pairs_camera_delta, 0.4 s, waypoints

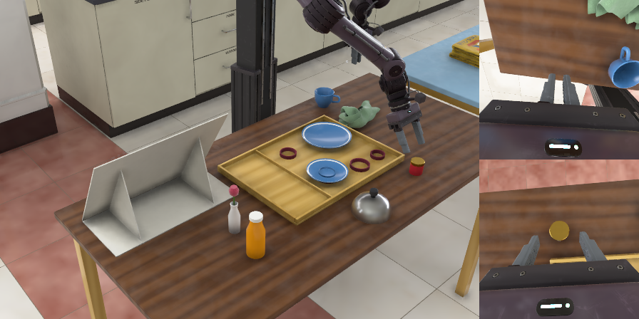R 543 -46 1799, 35 93 15, -75 37 -54, 68. L 447 -383 2208, 5 79 61, -75 43 -50, 12. Base. Camera 1062, -1 -83 -56

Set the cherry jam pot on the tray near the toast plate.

R: position x=+19 y=+63 z=+15 rotation rx=+0.0 ry=+0.3 rz=-0.2 | L: position x=+0 y=+0 z=+0 | base forward=+0 left=+0 turn_left=+0.0
